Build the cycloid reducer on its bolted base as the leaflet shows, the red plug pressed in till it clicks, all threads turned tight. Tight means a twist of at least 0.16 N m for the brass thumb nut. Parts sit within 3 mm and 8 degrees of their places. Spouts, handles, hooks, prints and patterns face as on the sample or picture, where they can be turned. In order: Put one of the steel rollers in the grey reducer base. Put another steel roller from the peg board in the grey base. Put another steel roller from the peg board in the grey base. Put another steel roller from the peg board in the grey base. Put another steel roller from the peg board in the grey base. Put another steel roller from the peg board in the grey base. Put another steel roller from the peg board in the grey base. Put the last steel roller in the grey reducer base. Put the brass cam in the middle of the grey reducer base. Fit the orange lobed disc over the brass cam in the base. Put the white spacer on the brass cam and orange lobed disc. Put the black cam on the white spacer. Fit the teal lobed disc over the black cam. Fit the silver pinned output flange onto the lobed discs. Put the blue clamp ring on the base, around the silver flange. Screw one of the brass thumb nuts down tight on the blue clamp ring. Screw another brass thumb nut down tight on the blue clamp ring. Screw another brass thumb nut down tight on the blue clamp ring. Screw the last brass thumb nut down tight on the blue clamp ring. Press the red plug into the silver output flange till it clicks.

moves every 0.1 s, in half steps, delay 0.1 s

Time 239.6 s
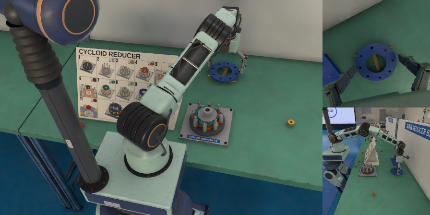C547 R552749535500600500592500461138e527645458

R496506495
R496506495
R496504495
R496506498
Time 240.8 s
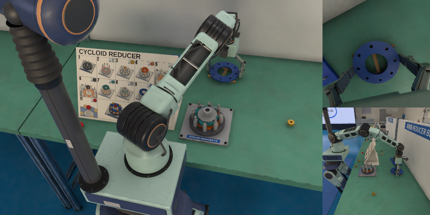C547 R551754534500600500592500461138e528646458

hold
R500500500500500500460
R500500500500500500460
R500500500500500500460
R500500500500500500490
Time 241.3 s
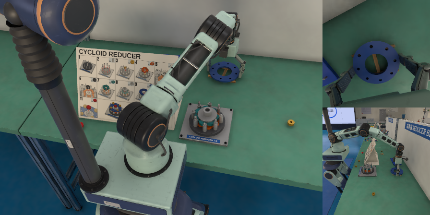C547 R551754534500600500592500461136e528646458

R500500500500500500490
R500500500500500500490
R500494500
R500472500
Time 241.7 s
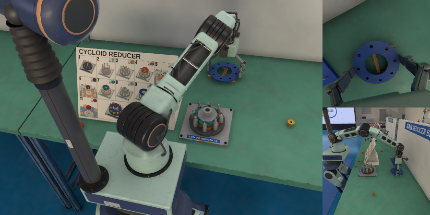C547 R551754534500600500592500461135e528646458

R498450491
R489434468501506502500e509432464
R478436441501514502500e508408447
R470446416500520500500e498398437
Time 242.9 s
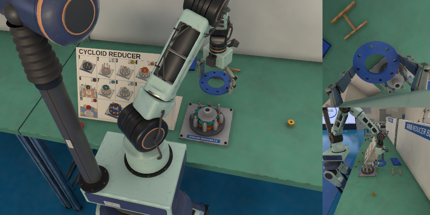C547 R535729488500600501571500430135e517598426

R462496394498526501500
R466500404498524501500e466468455
R473506426498518501500
R485516456497510500500
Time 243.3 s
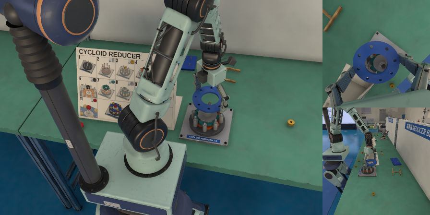C547 R527728465500600501556501417135e508589414

R492522481
R497514497498500501500
hold
hold
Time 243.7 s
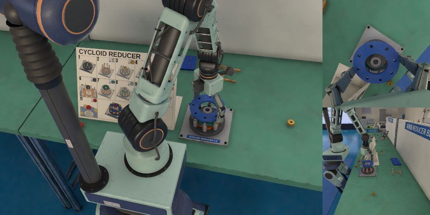C547 R525732459500600500552500415135e507588414

hold
hold
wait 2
R501508502
R500516503497500500500
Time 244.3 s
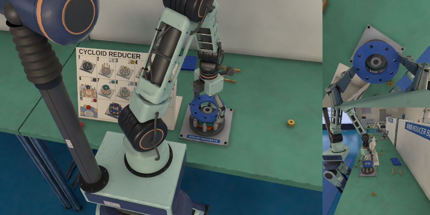C547 R525732459500600500552500415135e508588414

R500518503
R500516500
R500514500
R500512500
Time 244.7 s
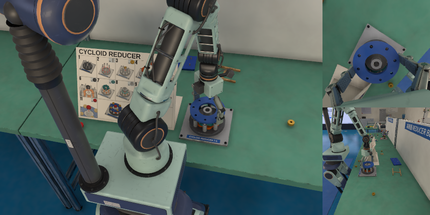C547 R525736460500600499552499415135e510590417

R500508500
R497504500
R498502501
R501500502
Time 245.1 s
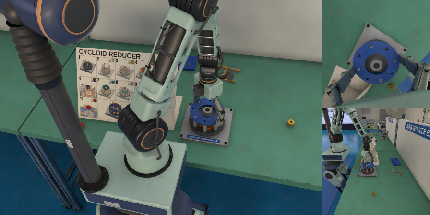C547 R524738460500600499552499415135e511591419

R504500499
R503500497
hold
R500500500
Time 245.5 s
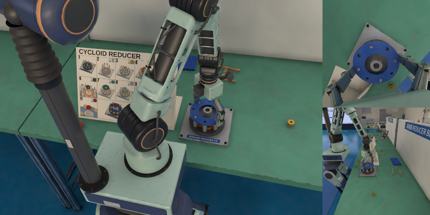C547 R525738460500600499552499415135e511592419

hold
hold
hold
R500500500
R500506500
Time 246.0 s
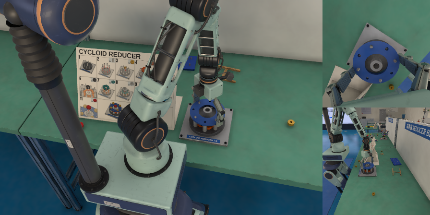C547 R525738460500600499552499415135e511592419

R500510500
R500508500
R500504500
hold
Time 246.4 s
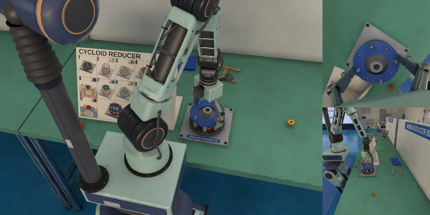C547 R524740460500600499552499415135e512592420

R500498500500500500500
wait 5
R500500500500500500510
hold
R500498500
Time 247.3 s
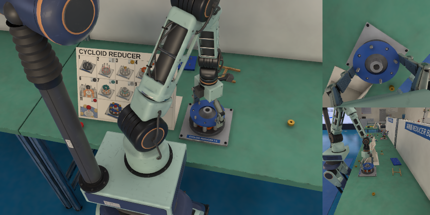C547 R525740460500600499552499415138e512592420

R500480500
R500454500
R503428497
R510416500500496500482
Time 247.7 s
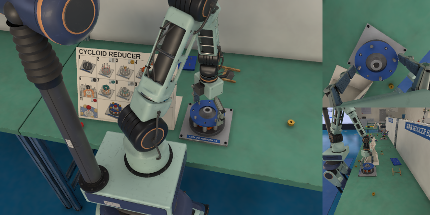C547 R525735460500600499552500415138e509590417

R539438497500480500500
R570470494498462501463
R600496493498448501500
R610508493500442500468
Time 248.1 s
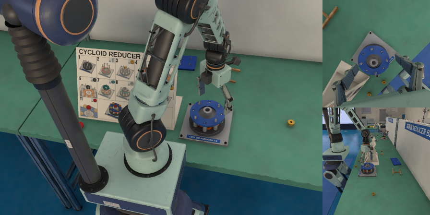C547 R533722459500600499564499423117e506586408

R613516490500440500500e580538484
R615522492500440500485e583546481
R613528493502440499500e581550483
R612530491500440497482e579556482
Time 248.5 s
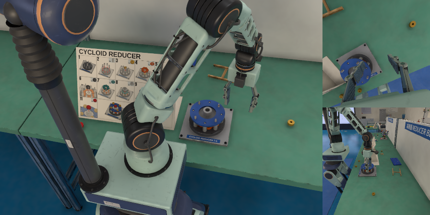C547 R557725458499600500591500458079e522594405

R613532490500440497500
R612534491502442499482
R613534493502440499500
R610534493500440497486
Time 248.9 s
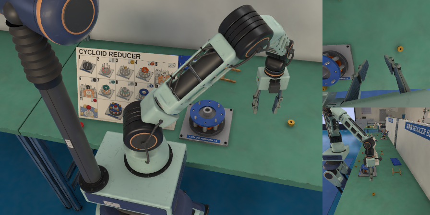C547 R581732456499600500600501502055e539608401

R600532493500446497500
R586530494500454497496
R554528500500470497500
R524528501500486497500
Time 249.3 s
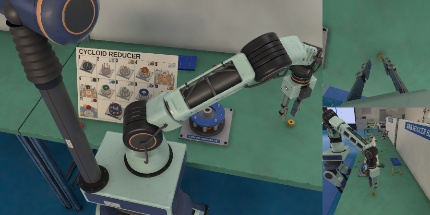C547 R603739455499600500591501541040e551624399

R507518502
hold
R498500501500500500500
hold
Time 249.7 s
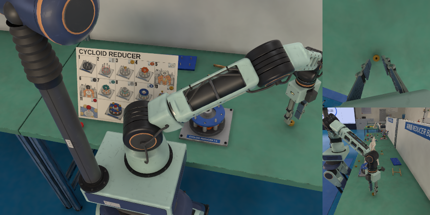C547 R606743455500600500589500546040e553628400

hold
hold
hold
R501514502
R501526504
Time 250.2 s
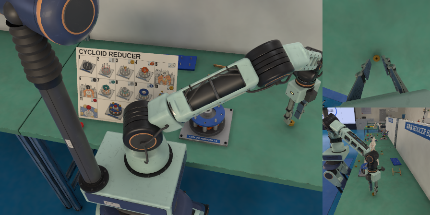C547 R606743455500600500589500546040e553628400

R500532503
R500526500500500500493
R500516500
R500508500500500500476
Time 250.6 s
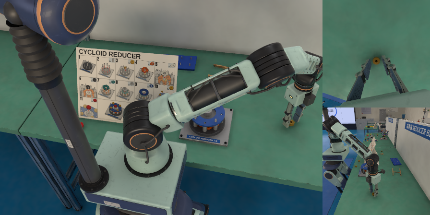C547 R606749455500600500589500546040e555632401

hold
R500502500
hold
R500498500
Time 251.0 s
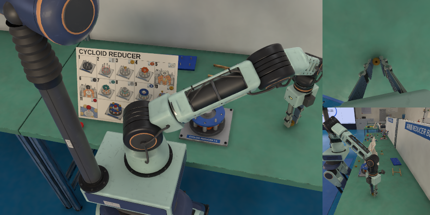C547 R606749455500600500589500546025e555632401

R500478500e497490490
R496454501500498500500
R480438504500488500500
R458434509500476500500
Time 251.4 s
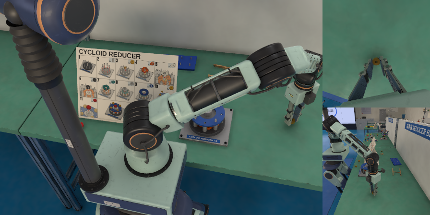C547 R606745455500600500588500547024e554630400

R427448515500460500500
R401462518500446500500
R391470522498440501500e467452485
R390472523500438503500
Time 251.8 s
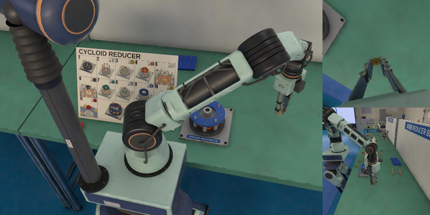C547 R591734458501600500572499570024e547617397

R390472523500438503500
R388470521500438503500
R387472523498436501500
R387474523498436501500e473472496
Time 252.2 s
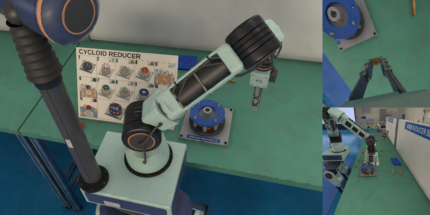C547 R567727462501600500533500594024e539607395

R388478524500438503500
R388484521500438503500
R385492524500436503500
R388496524501438502500
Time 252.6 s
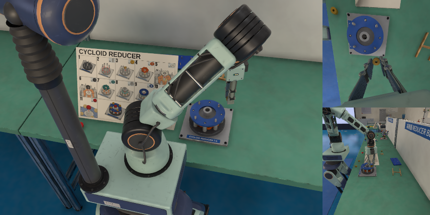C547 R543723467501600500485500599024e533601396

R398500521500442503500
R415504516498452501500
R446514510500470503500e509510521
R477522506501488502500e514514514
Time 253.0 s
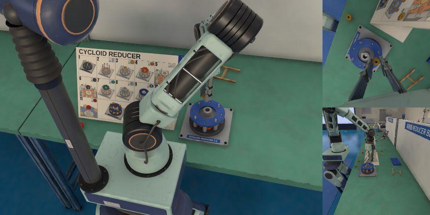C547 R521722471501600499446501584024e531600401

R494518502501496502500
R498506501
hold
hold
